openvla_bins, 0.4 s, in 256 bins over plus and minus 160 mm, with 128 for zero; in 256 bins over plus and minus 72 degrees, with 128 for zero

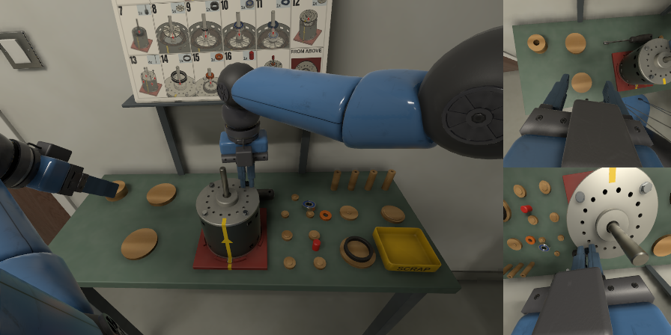R -10 30 549, 5 77 64, -100 6 1, 9. L -306 35 459, 24 28 93, 94 18 -29, 66. Base. Camera 1314, -5 -77 -64

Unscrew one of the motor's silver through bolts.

128 128 128 126 93 99 64 128 128 128 128 128 128 179 128 128 128
